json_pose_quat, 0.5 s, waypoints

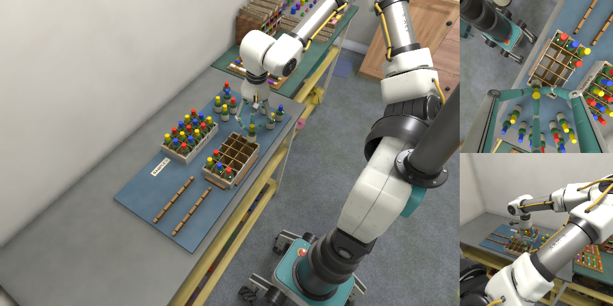R 438 -86 977, 0 -1 -100, 100 9 0, 12, tips 0 -13 199, 11 6 199, -11 6 199. Base. Camera 106 448 1666, 38 -47 -80, -78 -62 0
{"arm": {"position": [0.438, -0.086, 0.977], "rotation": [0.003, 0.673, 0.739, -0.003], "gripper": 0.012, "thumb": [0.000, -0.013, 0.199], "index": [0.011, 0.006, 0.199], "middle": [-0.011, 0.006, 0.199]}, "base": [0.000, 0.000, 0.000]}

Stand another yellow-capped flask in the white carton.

{"arm": {"position": [0.460, 0.029, 0.975], "rotation": [-0.002, 0.673, 0.739, 0.001], "gripper": 0.000, "thumb": [0.000, -0.007, 0.197], "index": [0.003, 0.001, 0.196], "middle": [-0.003, 0.001, 0.196]}}
